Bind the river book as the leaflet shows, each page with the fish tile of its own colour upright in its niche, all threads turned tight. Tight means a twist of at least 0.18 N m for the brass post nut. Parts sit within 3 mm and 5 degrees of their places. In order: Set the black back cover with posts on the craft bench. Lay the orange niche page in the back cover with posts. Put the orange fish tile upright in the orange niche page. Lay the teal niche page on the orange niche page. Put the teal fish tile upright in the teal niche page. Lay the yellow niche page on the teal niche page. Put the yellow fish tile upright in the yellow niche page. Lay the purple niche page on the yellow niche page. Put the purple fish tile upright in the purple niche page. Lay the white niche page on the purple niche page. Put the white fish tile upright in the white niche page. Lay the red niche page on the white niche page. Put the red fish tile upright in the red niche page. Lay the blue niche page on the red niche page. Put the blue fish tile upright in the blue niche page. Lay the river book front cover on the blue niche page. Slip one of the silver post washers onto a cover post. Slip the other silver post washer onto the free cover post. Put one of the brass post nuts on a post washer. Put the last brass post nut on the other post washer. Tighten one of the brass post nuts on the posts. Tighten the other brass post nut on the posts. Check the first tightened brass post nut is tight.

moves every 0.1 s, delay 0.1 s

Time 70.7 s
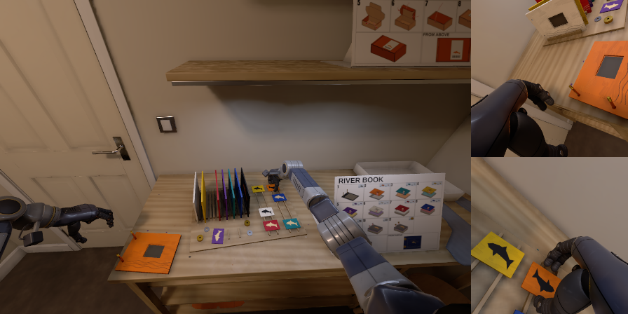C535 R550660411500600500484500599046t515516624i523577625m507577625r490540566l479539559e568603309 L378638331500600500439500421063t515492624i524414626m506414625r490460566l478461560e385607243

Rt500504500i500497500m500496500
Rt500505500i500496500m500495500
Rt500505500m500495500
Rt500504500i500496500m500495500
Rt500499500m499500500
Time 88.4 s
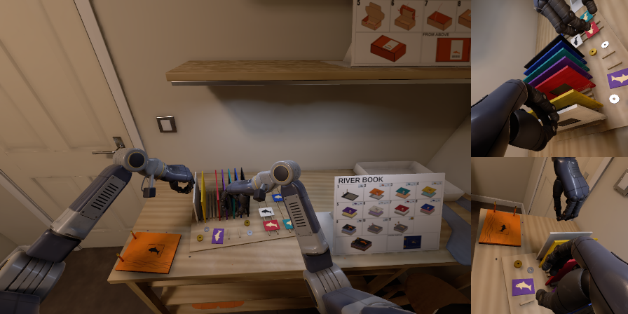C535 R502618342475595483417488555029t515525625i524569626m506569625r490540566l478539560e560626289 L455619365493597522408502460000t515459622i523445625m506445624r490460564l479461558e401596284

R550477508495508503500 L550500518504509502500t500504501r500500501l500500501e530490528
R550476508495509503500e523488509 L550500518505508502500i501498500e533490526
R550476508495509503500e535484507 L550501519505508502500e536490525
R551477508495508504500e543480504 L549504519504509502500e539491523
R551477508496508504500e545477500 L548508518504509502500e542492520
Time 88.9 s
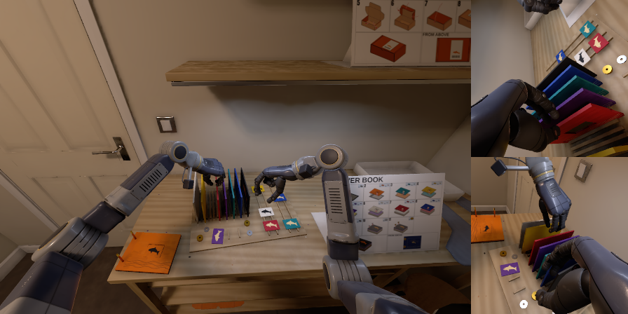C535 R529605347466592480428488569029t515525625i524569626m506569625r490540567l478539560e576619292 L483620376493595529403501476008t515464624i524442625m507442625r490460566l478461559e419590299

R550477508496509503500e545475497 L537508513504507501500e533495513
R549477507495509503500e544472494 L517504505
R548476507495509503500e542469492
R547476507496509503500e535469493
R536482505497507503500e521478496
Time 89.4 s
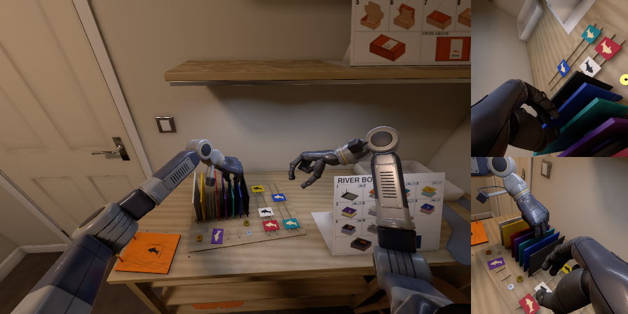C535 R557592352456587478442491581029t515525625i524569626m506569625r490540567l478539560e599603289 L495623382494594533401500484008t515464624i524441625m507442625r490460566l478461559e427588302

R517491502
hold
hold
hold
hold
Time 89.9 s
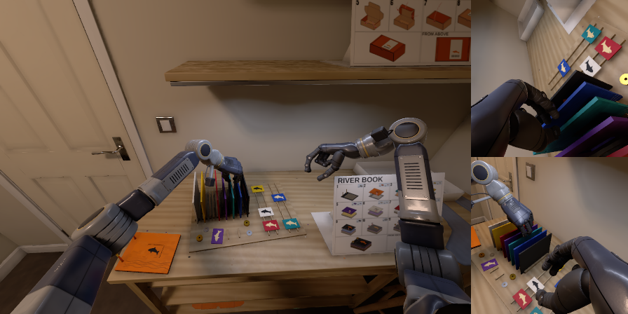C535 R564589354453586478445491583029t515525625i524569626m506569625r490540567l478539560e601601288 L495623382494594534401500484008t515464624i524441625m507442625r490460566l478461559e427589302

hold
R498499498 L498499498
R497499498
hold
hold
